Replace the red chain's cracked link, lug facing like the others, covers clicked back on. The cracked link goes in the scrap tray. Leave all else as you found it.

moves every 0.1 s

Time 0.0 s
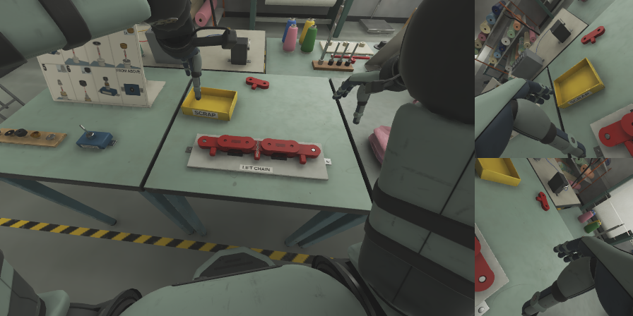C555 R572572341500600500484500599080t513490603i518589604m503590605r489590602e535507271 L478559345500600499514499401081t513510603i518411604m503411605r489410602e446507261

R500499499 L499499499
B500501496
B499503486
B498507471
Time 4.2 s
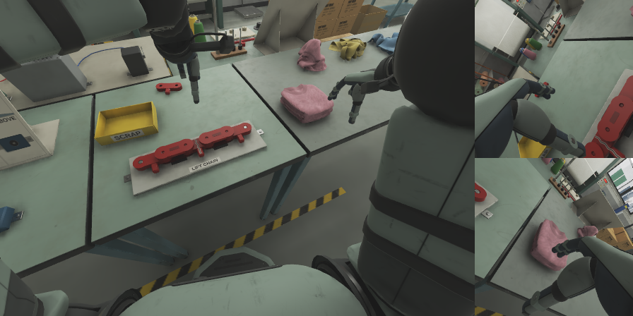C555 R567572342500600500479500598080t513492604i520584605m505587605r492533556e533507271 L475562344500600499518499402081t513509604i520413605m505411605r492466555e443507261

R446502505500484500500t500506500i500495500m500490500e492498488 L468529480501490500500t500499500m500502500r499500500
R444502506500483500500t500505500i500495500m500495500e496496488 L467531478500489499500r500500501
R444502506500483500500t500501500i500499500m500499500e498497490 L468532478500489500500
R443503506500483500500t500514501i500494501m500494500r500501498e496500496 L469535479500490500500
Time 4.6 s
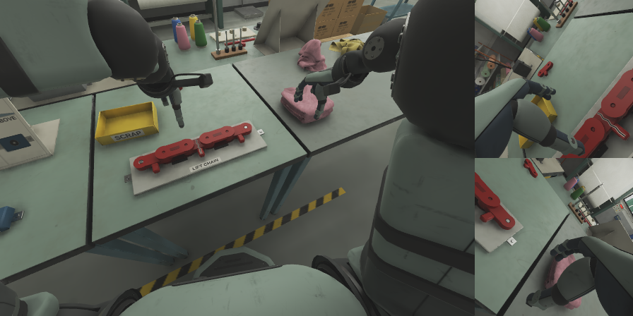C555 R545574344500600500457501590066t513500604i520578605m505578605r492533556e531506266 L463575335500600500532500405081t513508604i520414605m505413605r491466556e433507258

R444503507501483500500t500502500i500499500m500499500r500500499e499500499 L472537482500491500500
R444503507501483501500t500509500i500496500m500496500r500500499e503500502 L477535485500494500500
R445503506500483501500t500496499i500501499m500501500r500500501e508499505 L485529489500497500500
R445503505500483500500m500501500e508501510 L492519493
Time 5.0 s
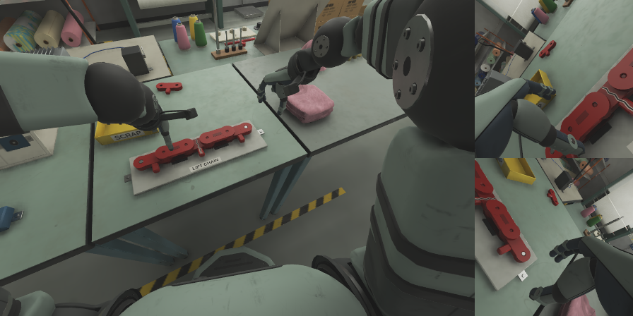C555 R521575347500600500436500577055t513507605i520575605m505575605r492534555e532506267 L453589329500600500541500409081t513508604i520414605m505413605r492466556e426509259

R444504505500483500500e506503514 L497509496
R445508501500484500500i500501500e503505516
R447513495500485500500e503505515
R452520486501487501500e502504511
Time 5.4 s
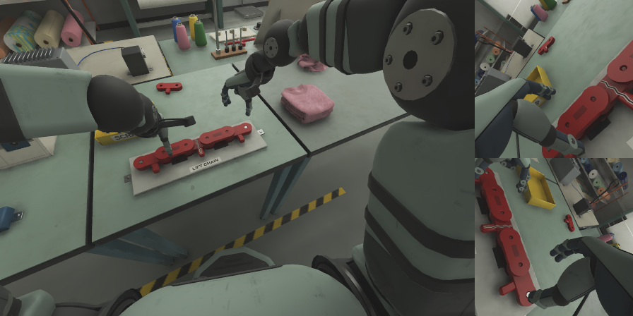C555 R498579348501600500420501560061t513503604i520577605m505576605r492534556e533507272 L452592328500600500541500409081t513508604i520414605m505413605r492466556e425510260

R460527477501490501500e502502506
R472529472500493500500e504500502
R484525473e507499501
R493518480e507498501
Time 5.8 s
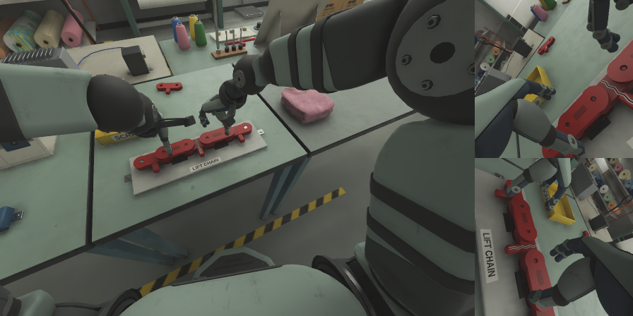C555 R485590338500600500414501551061t513502604i520577605m505577605r492534556e535507273 L452591328500600500541500409081t513508604i520414605m505413605r492466556e425510260

R498508490
hold
R501500499
hold
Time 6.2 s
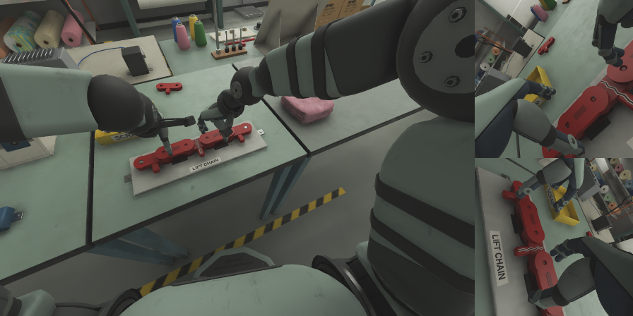C555 R484592336500600500414500551061t513502604i520577605m505577605r492534556e536507273 L452592329500600500541500409081t513508604i520414605m505413605r492466556e425510260

R498504500500499500500 L499507500t500494501i500502500m500503500
R492513503501498500500 L496521502t500490501i500506500m500507500
R490519504e498510519 L495531503t500487501i500509500m500510500
R494520503500499500500e503509518 L496530502500501500500t500488500i500508499m500511500
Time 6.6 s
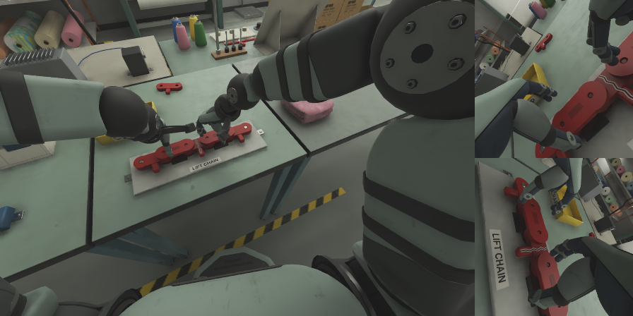C555 R482597337500600500413500550061t513502604i520577605m505577605r492534556e534509277 L451599330500600500541500409067t513499605i520420606m505419605r492466556e425513264

R499516501 L500521500t500489500i500507499m500511500
R501512498 L501509499t500489500i500508500m500511500
R502510497 L501501498t500494500i500510500m500511500
R503514497 Lt500500499i500511500m500505500
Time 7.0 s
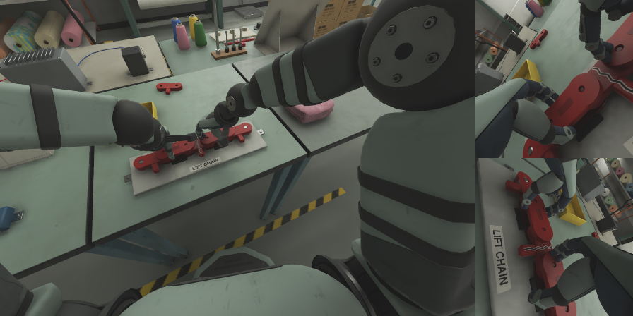C555 R481601337499600501413499550061t513502604i520577605m505576604r492534556e535511280 L450604330500600500540500408047t513489605i520428605m505430606r492466556e425515267

R503515498 Lt500493499i500501500m500503499r500500499
Lt501476495i499507499m500510497r500500498
Lt503463489i499514498m500517495r500500497
Ri500499501m501501502 Lt503462487i499518497m499519494
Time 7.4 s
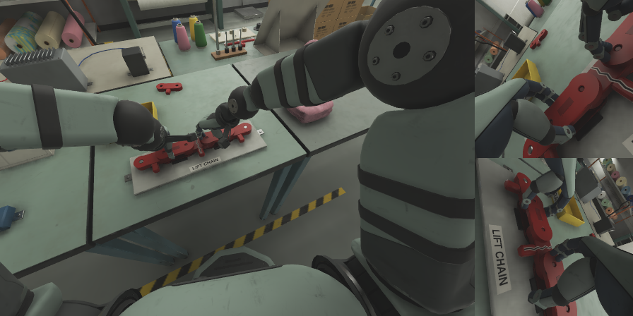C555 R480601338497600503413496549062t513502604i520577605m505576604r492534556e535511281 L450605330500600500540500408044t513487604i520431605m505431605r492466555e424515268

Lt503461486i499520496m499522493r500500498
Li498521496r500500498
Rm500501502 Lr500500498
Lr500500498
Rm500501503
Ri500498501 Lt504461485i499520496r500500498
Rm500500503
Ri500497500
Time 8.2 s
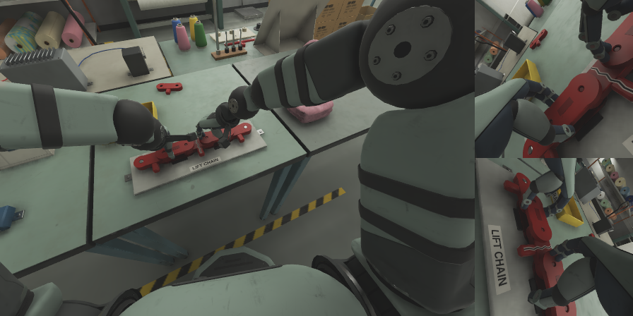C555 R480601339496600503413495549062t513502604i520577606m506577605r492534556e535511281 L450605330500600500540500408043t513487604i519431605m505431605r492466550e424515268

L500499500501500501500r500499498
L500497500503500501500
Ri499498500m500501503 L500495500504500502500
Rm500502503 L500493500504500502500
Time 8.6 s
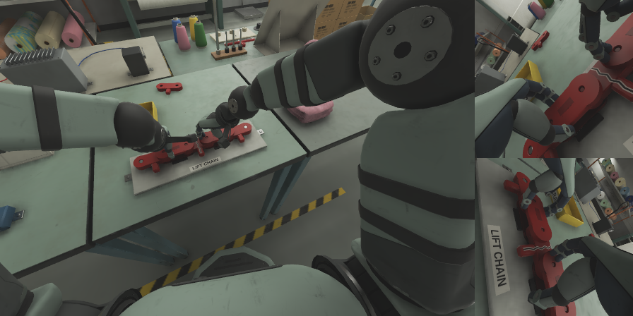C555 R480601338496600504413495549061t513502604i520577605m506576605r492534556e535511281 L450604330499600503540503408043t513486604i520431605m505431605r492465548e425514268

Ri499498500 L500492500504500502500r500499499
L500495500503500502500
L500497500502500501500
Ri500499500
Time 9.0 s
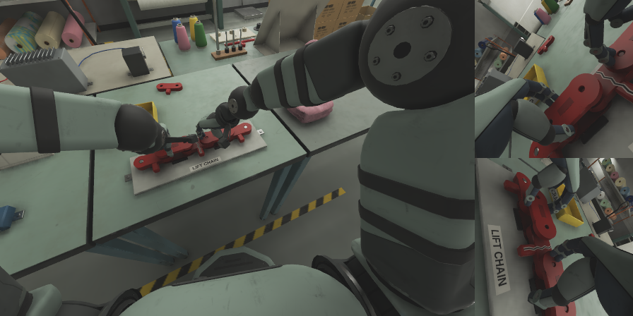C555 R480601339496600504413495549061t513502604i519576605m506576605r492534556e535511281 L450602330497600507540508409043t513486604i520431605m505431605r492464547e426513267

hold
hold
R503498497t500497500i501502500m499505502 L490491497t503464487i499518497m500520494
R503484498496501496500t500494500i501506500m499509502 L476483494t503466488i499517497m500519494
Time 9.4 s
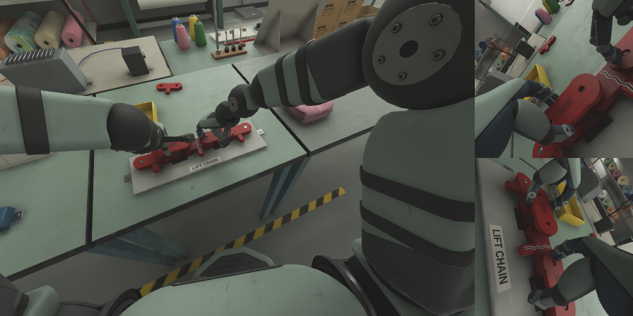C555 R481600337498600502413498550064t513501604i520576605m505580607r492534556e535511280 L447599329497600508540508409043t513487604i520431605m505431605r492464547e425513264

R503480502497508497500t500491500i500510500m499512501 L460485490499500499500t502467490i499516498m500518495
R505482505499514499500t500492500i500507500m500508499 L449493486498500498500t502468490
R506490508500518499500i500505499m501503498 L444498484498500498500t502469491i499515498e447519468
R507495511500519499500e497498496 L443499486498500499500m499517496e448526467
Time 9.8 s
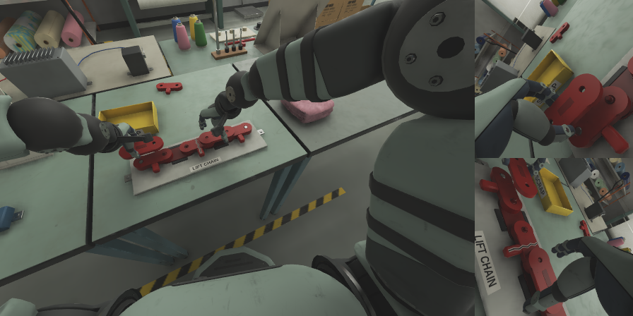C555 R483594340500600500425500566080t512492604i520585605m505588606r492534556e535508275 L427596324499600505540505408043t513487605i520431605m506431605r492464547e407516251

R507497511500519500500i500502500m500499499e501499500 L444500487498500499500t502470491e447537468
R508498511500519500500e504500503 L445501487498500499500e448548470
R507498510500519500500e501501503 L447504486498500499500e454555473
R507497510501518500500e497502502 L451509487498500499500e466549476
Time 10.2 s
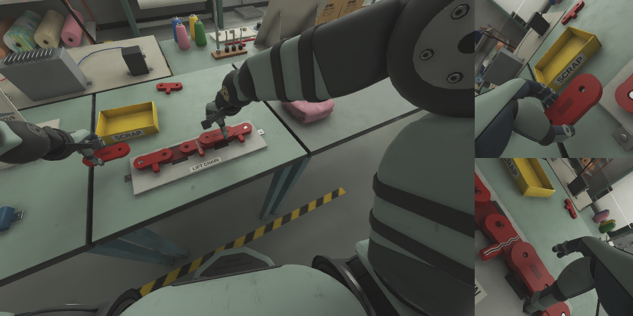C555 R486593345500600500446500584080t513492604i520587605m505588605r492534556e536508275 L404598319502600503540502408043t513487604i520431605m505431605r492464547e386535238

R506498508501515500500e498502502 L467519491e479538486
R506498506500511500500e501502505 L484528495e486531496
R504499503500506500500e501502505 L496531498e491523502
L501526499
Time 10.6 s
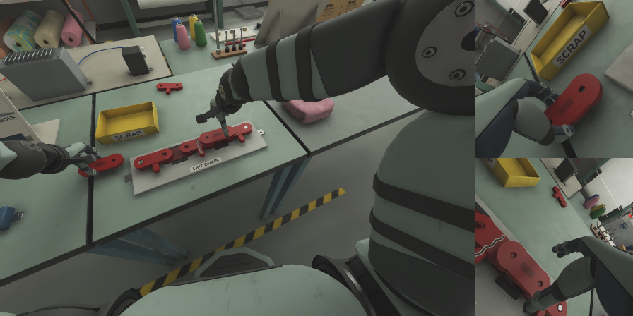C555 R487593347500600500458500591080t513492604i520587605m505588605r492534556e537508276 L397609317502600502540501408043t513487604i520431605m505431605r492464547e379549234

R501500499 L501515499500500500500t502471492i499514498
R501500499500500500500 L501504499
hold
R501500499
hold
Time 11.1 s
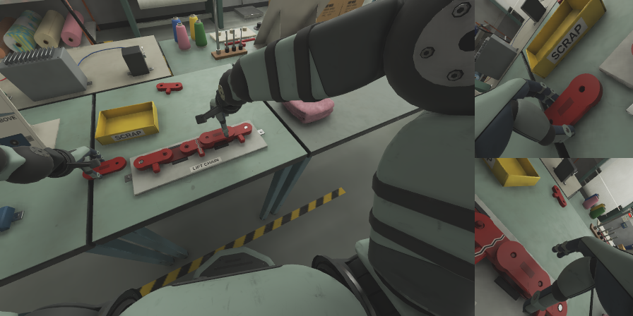C555 R487593347500600500458500591080t513492604i520587605m505588605r492534556e536508276 L397612317502600502540501408043t513487604i520431605m505431605r492464547e378550235

hold
R501499498
R502499498 L502498499
hold
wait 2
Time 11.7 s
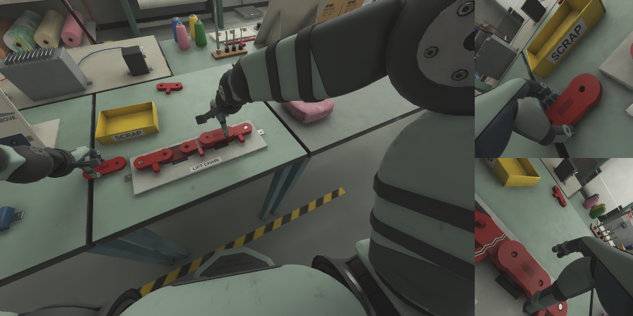C555 R488593347500600500458500591080t513492604i520587605m505588605r492534556e537508275 L397611317502600502540501408043t513487604i520431605m505431605r492464547e378550235

R500510499500501500500t500503500i500499500m500498500 L501500499t502478495i499511499m500512497
R500521499500502500500t500507500i500495500m500495500 L501501499t500492499i500504500m500504499
R500525499500502500500t500509500i500492500m500492500 Lt500501500i500499500m500499500
R500520499t500510500i500491500m500490500
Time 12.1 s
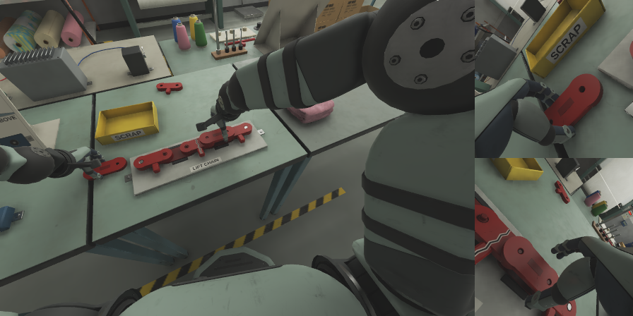C555 R487600347500600500460500591071t513498604i520582605m505583605r492534556e534510278 L398612317502600502540501408045t513488605i520430605m505431605r492464547e379550235

R501511499t500511500i500490500m500489500 Li500499500m500499500
R501504499t500512500i500489500m500488500 Lt500500499i500499500m500499500
Rt500512500i500489500m500488500 Lt500502500i500497500m500497500
Rt500505500i500489500m500488500 L501496499500501500500t500507500i500493500m500493500r500501502
